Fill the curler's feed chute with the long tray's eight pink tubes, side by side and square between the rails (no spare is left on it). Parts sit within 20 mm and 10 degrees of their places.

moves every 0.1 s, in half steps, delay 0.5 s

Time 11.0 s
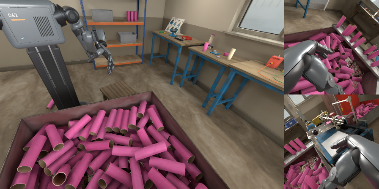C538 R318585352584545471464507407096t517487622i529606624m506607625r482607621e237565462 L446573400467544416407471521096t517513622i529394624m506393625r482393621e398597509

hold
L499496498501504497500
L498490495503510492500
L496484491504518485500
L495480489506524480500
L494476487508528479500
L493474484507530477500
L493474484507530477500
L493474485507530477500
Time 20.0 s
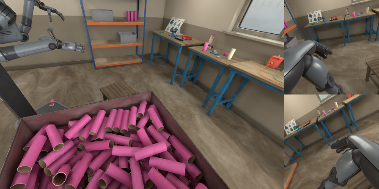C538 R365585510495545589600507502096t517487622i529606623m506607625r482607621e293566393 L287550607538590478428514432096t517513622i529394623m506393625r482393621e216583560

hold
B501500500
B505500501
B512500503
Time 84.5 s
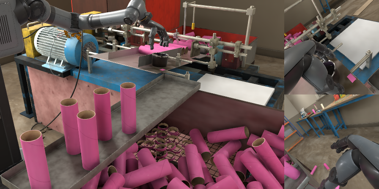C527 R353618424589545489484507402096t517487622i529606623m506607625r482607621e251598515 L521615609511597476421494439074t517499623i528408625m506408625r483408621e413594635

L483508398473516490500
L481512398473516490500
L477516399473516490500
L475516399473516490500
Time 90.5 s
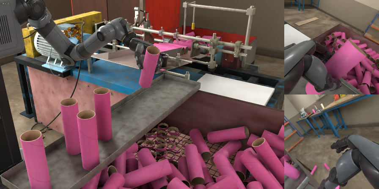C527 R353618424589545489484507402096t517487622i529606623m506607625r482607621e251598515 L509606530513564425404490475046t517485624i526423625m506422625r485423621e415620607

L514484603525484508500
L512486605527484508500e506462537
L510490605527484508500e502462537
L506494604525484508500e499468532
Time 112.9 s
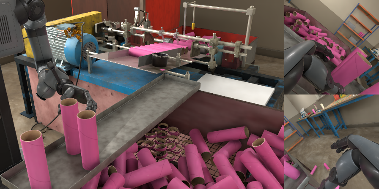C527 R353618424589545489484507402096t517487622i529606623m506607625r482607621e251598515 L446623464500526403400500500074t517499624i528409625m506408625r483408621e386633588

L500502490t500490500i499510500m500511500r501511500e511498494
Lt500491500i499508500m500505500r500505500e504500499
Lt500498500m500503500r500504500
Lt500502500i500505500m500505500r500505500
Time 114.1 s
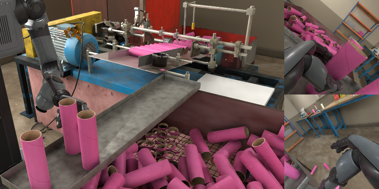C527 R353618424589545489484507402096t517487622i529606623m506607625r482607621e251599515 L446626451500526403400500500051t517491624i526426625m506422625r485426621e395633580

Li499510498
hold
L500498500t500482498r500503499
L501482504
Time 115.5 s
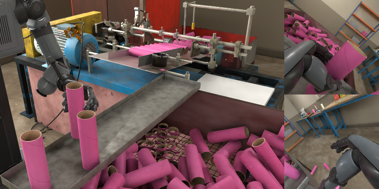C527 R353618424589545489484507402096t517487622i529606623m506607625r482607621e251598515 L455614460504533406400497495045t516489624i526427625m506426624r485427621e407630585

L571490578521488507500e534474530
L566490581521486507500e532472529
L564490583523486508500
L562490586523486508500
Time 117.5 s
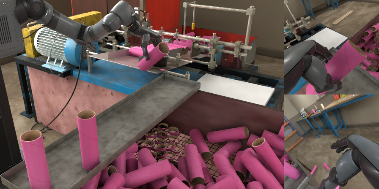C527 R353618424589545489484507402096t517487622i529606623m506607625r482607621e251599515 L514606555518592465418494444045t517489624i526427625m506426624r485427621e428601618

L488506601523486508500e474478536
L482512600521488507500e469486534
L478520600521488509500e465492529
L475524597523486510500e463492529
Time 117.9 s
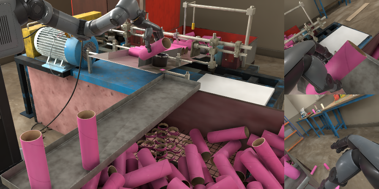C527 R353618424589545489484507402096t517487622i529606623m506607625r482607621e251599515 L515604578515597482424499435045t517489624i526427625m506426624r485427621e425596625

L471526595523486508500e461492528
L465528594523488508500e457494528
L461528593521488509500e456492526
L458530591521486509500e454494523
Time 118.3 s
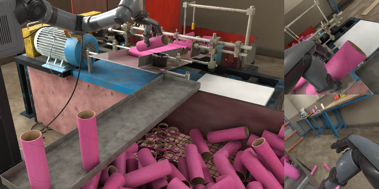C527 R353618424589545489484507402096t517487622i529606623m506607625r482607621e251599515 L512606601510600499430506429045t517489624i526427625m506426624r485427621e418593632

L456532586521486507500e454494521
L455534582521488507500e455494519
L456534574519490507500e459494516
L467528556515492506500e470494512
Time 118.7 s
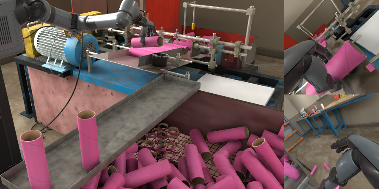C527 R353618424589545489484507402096t517487622i529606623m506607625r482607621e251599515 L505612622503599516436514424045t517489624i526427625m506426624r485427621e409592638

L478520535510494504500e483496507
L490510515
hold
hold
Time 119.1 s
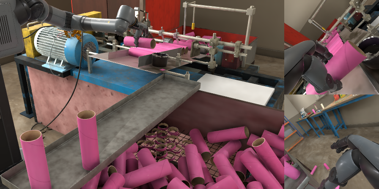C527 R353618424589545489484507402096t517487622i529606623m506607625r482607621e251598515 L496619641495595530443522421045t517489624i526427625m506426624r485427621e399590643

L500498500
L500502500
L502516500
L502534500
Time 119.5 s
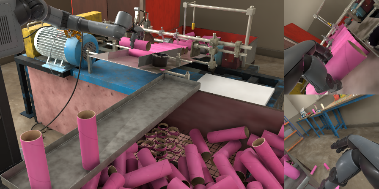C527 R353618424589545489484507402096t517487622i529606623m506607625r482607621e251599515 L492623648492593536445526420045t517489624i526427625m506426624r485427621e396590644

L502550500t500482498m500505499r500502500
L500558500
L500552500
L500544500500502500500t500487499i500507499m500504499e498504498
L500530500t500496500i500502500m500501500r500501500
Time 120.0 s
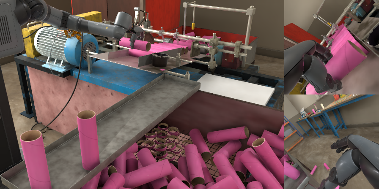C527 R353618424589545489484507402096t517487622i529606623m506607625r482607621e251599515 L492625648492593536445526421045t517489624i526427625m506426624r485427621e396591643

L498518500t500501500i500499500m500499500r500499500
Li500499500m500499500
L500502500t501501500i500498500m500498500r500498500
Lt501502500i500498500m500498500r500497500
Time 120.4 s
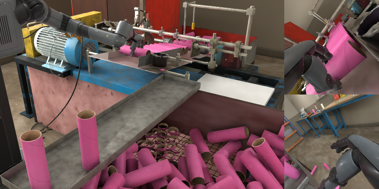C527 R353618424589545489484507402096t517487622i529606623m506607625r482607621e251598515 L492636648492593536445526421045t516489624i526427625m506426624r485427621e396594642

Lt501505500i501493500m500492500r499493500
Lt501508500i501489500m500491500r499489500
Lt501508500
Lt501508500i500495500
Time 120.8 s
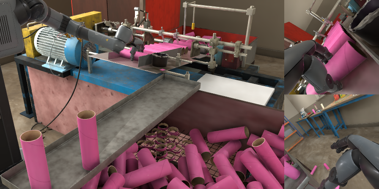C527 R353618424589545489484507402096t517487622i529606623m506607625r482607621e251598515 L492640648492593536444526421049t516491624i526425625m506424625r485425621e396594642

L501496496
L502482490t501507499
L502462484t501505499
L508438477t500498500
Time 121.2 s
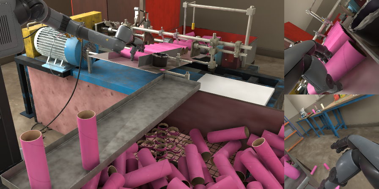C527 R353618424589545489484507402096t517487622i529606623m506607625r482607621e251598515 L492640648492593536444526421062t516493624i527414625m506415625r484414621e396594642

L515428466496502497500t500501501i501494500m500493500r499494500e522486501
L526432451490506496500t500499501
L538442437487508494500m500495500
L548454424481510493500t500499500
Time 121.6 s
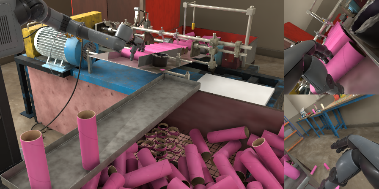C527 R354618424589545489484507402096t517487622i529606623m506607625r482607621e251598515 L493636646492593536444526421069t517500623i527414625m506414625r484414621e397594642

L552462413477514492500e550504477
L549470408477514490500e546504477
L545478406475514490500e545508473
L542486401475514490500e541512470
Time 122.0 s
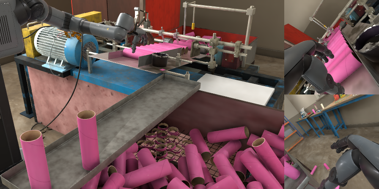C527 R353618424589545489484507402096t517487622i529606623m506607625r482607621e251599515 L498621636496595530442523422075t517499624i528408625m506408625r483408621e403592641

L538492399475514490500e537514469
L534496398475514490500
L528498397475516490500
L522498394475516490500
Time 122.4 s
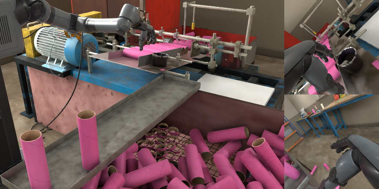C527 R353618424589545489483507402096t517487622i529606623m506607625r482607621e251599515 L508615616504599513435513425074t517499624i528408625m506408625r483408621e413593635

L518500394475514490500
L515502393475514490500e519518467
L509506392475514490500
L502508393477514490500
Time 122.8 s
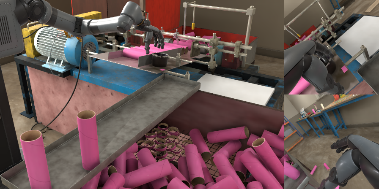C527 R353618424589545489483507402096t517487622i529606623m506607625r482607621e251599515 L516613593512599495428505431074t517499624i528408625m506408625r483408621e421597628

L498508392477514490500
L494508392475514490500
L490510393475514490500e503526466
L486510395477514490500e501524468
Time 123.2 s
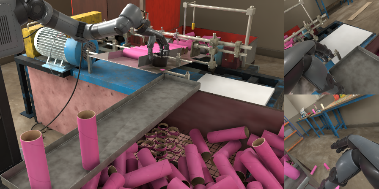C527 R354618424589545489483507402096t517487622i529606623m506607625r482607621e251598515 L519614569517595475421498438074t517499624i528408625m506408625r483408621e426601620

L480508394477514490500e499526465
L474510393477514492500e493528465
L470510394475514492500e491528464
L467510398475512490500
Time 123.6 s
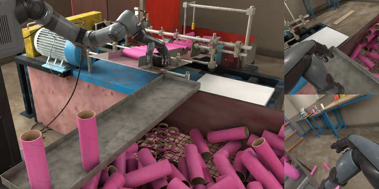C527 R353618424589545489483507402096t517487622i529606623m506607625r482607621e251598515 L518615545520588457415494448074t517499624i528408625m506408625r483408621e427607612

L463510399477512490500
L457510400477514490500
L452512402477514490500e479526466
L448512403477514492500e479526466
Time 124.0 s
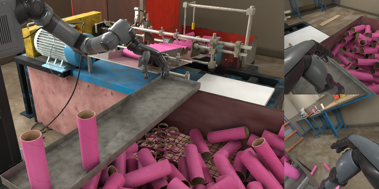C527 R353618424589545489483507402096t517487622i529606623m506607625r482607621e251598515 L512617521519578441410491458074t517499624i528408625m506408625r483408621e426613604

L446510407477514492500e475528464
L441510408477514490500e469528463
L437510409477512490500e465526462
L433512413477512492500
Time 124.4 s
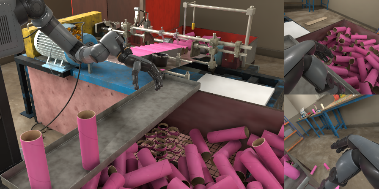C527 R353618424589545489483507402096t517487622i529606623m506607625r482607621e251598515 L503619499518566427405492469074t517499624i528408625m506408625r483408621e423619596

L430510416477514492500
L427510420479514491500e453524462
L425512424479512491500e449520462
L424512428479512493500e455516467
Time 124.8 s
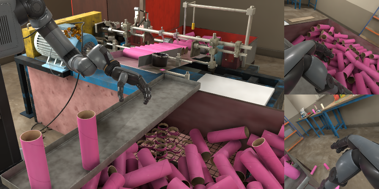C527 R353618424589545489484507402096t517487622i529606623m506607625r482607621e251599515 L490620478514552416402493480074t517499624i528408625m506408625r483408621e416625588

L433508439481512495500e471510477
L450506456486508496500e484504485
L469504475492504497500e493500493
L487502490e500500498
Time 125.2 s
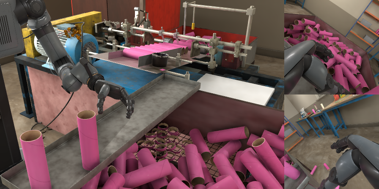C527 R353618424589545489483507402096t517487622i529606623m506607625r482607621e251599515 L474622460508537407401497490074t517499624i528408625m506408625r483408621e406630579

L498502498498502500500
hold
hold
L498500484e514496490
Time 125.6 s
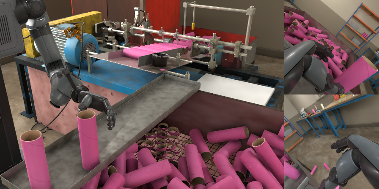C527 R353618424589545489484507402096t517487622i529606623m506607625r482607621e251598515 L462623450504527404400500496074t517499624i528408625m506408625r483408621e402631575

L498502463e528490478
L497508451e531488468
L500510449e530486464
L501510454e518490462
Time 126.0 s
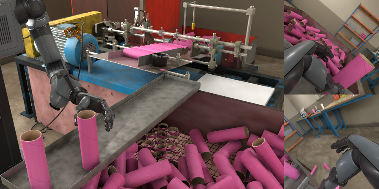C527 R353618424589545489484507402096t517487622i529606623m506607625r482607621e251598515 L462623450503526403400500497074t517499624i528408625m506408625r483408621e402631575

L500510458t500499500i500501500m500503500r500502500e506492460
L499510465t500493500i499507500m500508500r501507500
L499506478t500490500i499510500m500512500r501511500
L502504490t500490500i499510500m500511500r501511500
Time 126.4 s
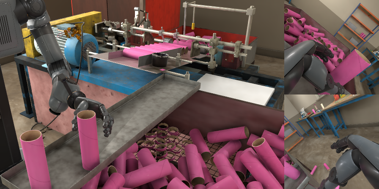C527 R353618424589545489484507402096t517487622i529606623m506607625r482607621e251598515 L462624440503526403400500497074t517499624i528408625m506408625r483408621e408629569

Lt500491500i499509500m500505500r500505500
L500498500t500498500i500504500m500503500r500504500
Lt500503500i500505500m500505500r500505500
Lt500500499i500502500m500501500r501507500
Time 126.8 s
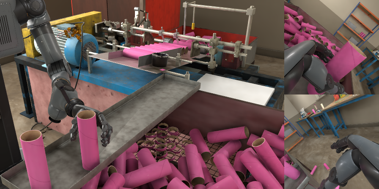C527 R353618424589545489483507402096t517487622i529606623m506607625r482607621e251598515 L461626433503526403400500497062t517493624i527414625m506415625r484414621e408628562

Lt500492499i500505499m500501499
Lt501484498i500507498m500501499
Lt501484498i499508498m500503499r500503499
Lt501483498i499510498m500506499
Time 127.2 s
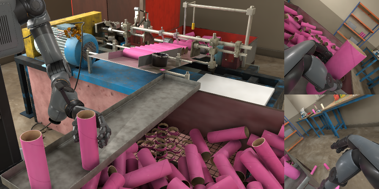C527 R353618424589545489484507402096t517487622i529606623m506607625r482607621e251598515 L462626433503526403400500497050t517489624i526422625m506422625r485422621e408628561

Li499510499
hold
hold
L501480506
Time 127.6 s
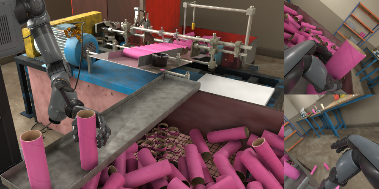C527 R353618424589545489484507402096t517487622i529606623m506607625r482607621e251598515 L462626433503526403400500497047t517486623i526424624m506423624r485425622e408628561

L504460513
L514448524504498503500
L526444538508496503500e538488526
L547452552512494504500e547484534
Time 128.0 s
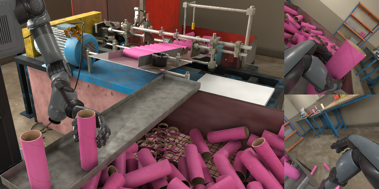C527 R353618424589545489484507402096t517487622i529606623m506607625r482607621e251598515 L462626433503526403400500497046t517487623i526425625m506424624r485425621e408628561

L563466564516490504500e549480538
L570476572517490507500e545478539
L571480576519490507500e540478541
L571486580519488507500e538476542
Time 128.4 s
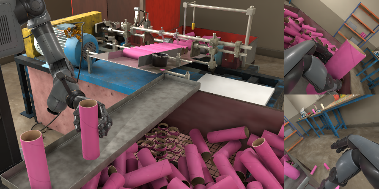C527 R353618424589545489484507402096t517487622i529606623m506607625r482607621e251598515 L465616438504529404400499496046t517487623i526425625m506424624r485425621e413626565

L568490583519488507500e534476544
L565492587519488507500e530476543
L561492588521488507500e526476542
L557490590521488507500e524474542
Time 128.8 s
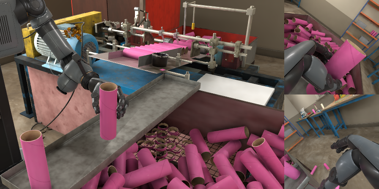C527 R353618424589545489484507402096t517487622i529606623m506607625r482607621e251598515 L479611453509541409401495488046t517487623i526425625m506424624r485425621e423622574

L553490591521488507500e522474544
L550492593521488507500e518474543
L546492594521488507500e514472543
L542492597521488507500e511472544
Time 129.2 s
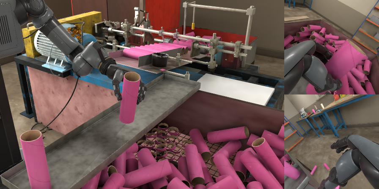C527 R353618424589545489484507402096t517487622i529606623m506607625r482607621e251598515 L494610472514554417403493478046t517487623i526425625m506424624r485425621e430617584

L539492599521488507500e509472544
L535492601521488509500e508474542
L531492600521486509500e506472541
L527492601521486507500
